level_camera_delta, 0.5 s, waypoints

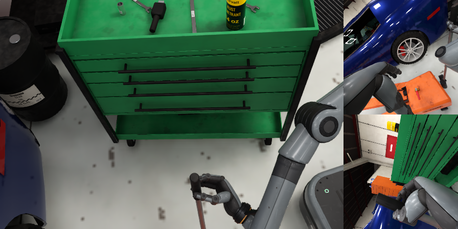R -50 1038 328, -93 -37 3, -6 23 97, 20, tips 15 21 124, 24 57 123, 6 58 123, -13 56 120. L 200 986 19, 0 100 0, 96 0 28, 96, tips 17 13 122, 29 -106 123, 6 -107 125, -18 -107 121. Camera 1907, -11 87 48, 99 12 0

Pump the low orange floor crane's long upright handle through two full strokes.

R502496475506501500485t504536489i499485494m500495498r500498499 L499500503500500500500
